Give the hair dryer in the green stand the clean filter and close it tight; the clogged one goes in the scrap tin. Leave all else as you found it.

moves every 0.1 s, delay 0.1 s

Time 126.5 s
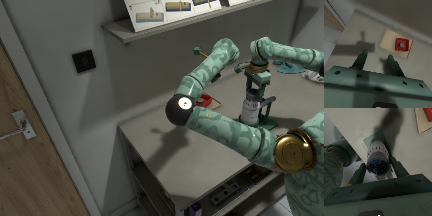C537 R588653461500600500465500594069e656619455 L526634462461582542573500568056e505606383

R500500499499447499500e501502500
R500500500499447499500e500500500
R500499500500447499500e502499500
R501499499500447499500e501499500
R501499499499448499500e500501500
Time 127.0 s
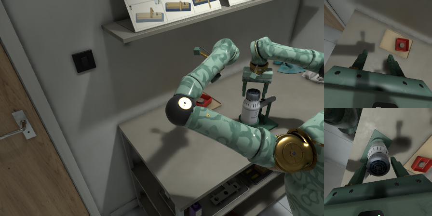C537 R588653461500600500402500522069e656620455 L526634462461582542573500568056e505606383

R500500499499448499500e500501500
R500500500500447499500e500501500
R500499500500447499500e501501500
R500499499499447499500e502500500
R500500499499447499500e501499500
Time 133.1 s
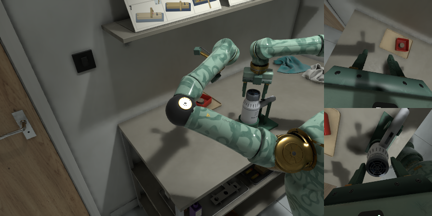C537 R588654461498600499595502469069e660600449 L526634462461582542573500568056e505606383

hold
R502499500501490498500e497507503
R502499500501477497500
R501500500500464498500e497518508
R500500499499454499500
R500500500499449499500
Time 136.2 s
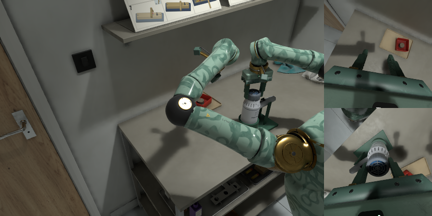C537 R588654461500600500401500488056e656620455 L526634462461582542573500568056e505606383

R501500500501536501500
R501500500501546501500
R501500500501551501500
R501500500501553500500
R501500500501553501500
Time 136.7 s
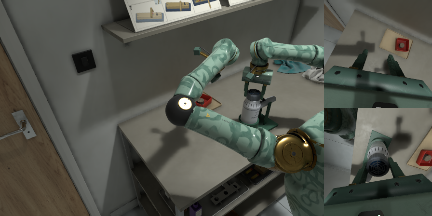C537 R588654460500600500416500555056e658613454 L526634462461582542573500568056e505606383

R501500501501553501500
R501500501501553501500
R501500501502553500500
R501500501503553500500e501492496
R501500501503552500500e500498499
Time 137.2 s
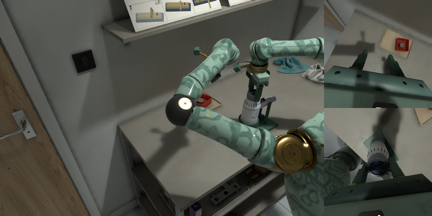C537 R588654460500600498501502600056e659603450 L526634462461582542573500568056e505606383

R501500502503546500500e500500500
R501500502503538500500
R501500502503529499500e500499499
R501500502503521499500
R502500502503514499500
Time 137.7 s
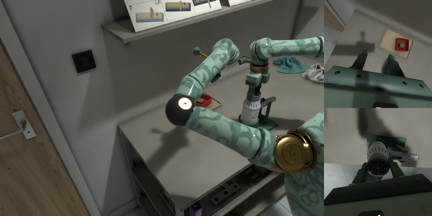C537 R588654460499600497571503570056e659603450 L526634462461582542573500568056e505606383

R502500502503509499500e499499499
R502500502503506498500
R501500500500499500500
hold
hold
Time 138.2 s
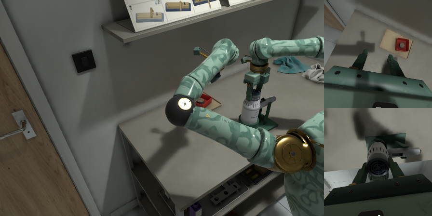C537 R588654460498600498580503560056e660603451 L526634462461582542573500568056e505607383

R500500499
hold
R500500499500500500525
hold
hold
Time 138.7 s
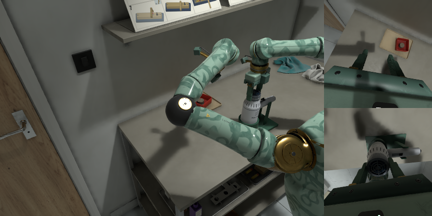C537 R588654460498600498579503561055e660603451 L526634462461582542573500568056e505607383

R501499500
R501495500
R500484499
R501473499e497492495
R505463500501500499500e500487492
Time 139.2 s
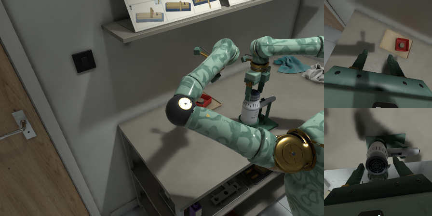C537 R588651460498600498579503561080e660602450 L526634462461582542573500568056e505607383

R514462502e506487496
R529474506e525491507
R541487511e538492514
R547495512501500499500e544496515
R546498510e543497512
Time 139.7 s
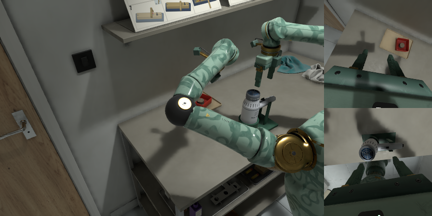C537 R599636463499600499579502561080e669596451 L526635462461582542573500568056e505606383

R540500509e539498508
R534500507500500499500e532499505
R526500505e524500503
R517499503e515501502
R508499501
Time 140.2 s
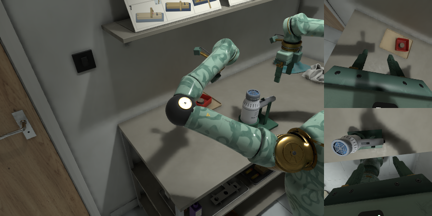C537 R619636467499600500579500562080e688596455 L526634462461582542573500568056e505606383

hold
hold
hold
hold
hold
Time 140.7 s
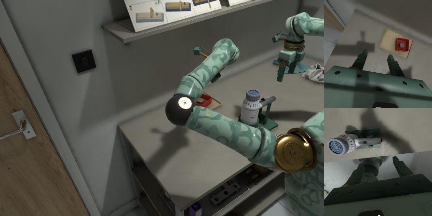C537 R621636468500600500579500562080e690596455 L526634462461582542573500568056e505606383

hold
hold
hold
hold
hold
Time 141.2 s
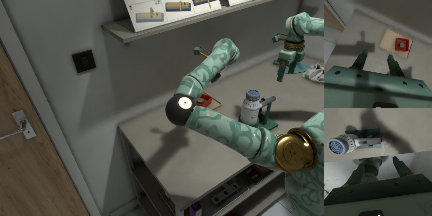C537 R621636468500600500579500562080e690596455 L526634462461582542573500568056e505606383

done
